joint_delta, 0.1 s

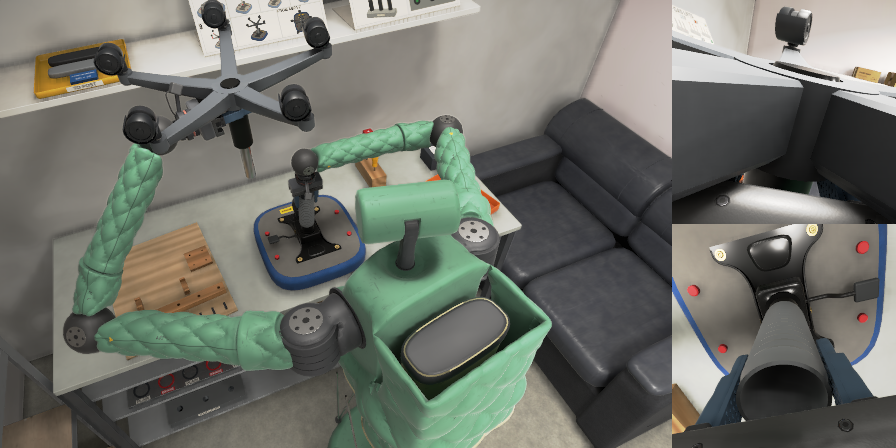R joints 87 38 -89 117 -101 90 -91, 692 -69 1052, 14 -2 -99, 17 98 0, 59. L joints 80 54 -31 122 142 -44 -19, 531 146 1632, -4 -100 7, -100 4 0, 49. Torso joints 740. Base. Camera -407 455 2251, 58 -34 -74, -53 -85 -3

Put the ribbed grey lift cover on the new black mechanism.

R497499506479525501480496 L506499498498499499504490 T501 B500500500
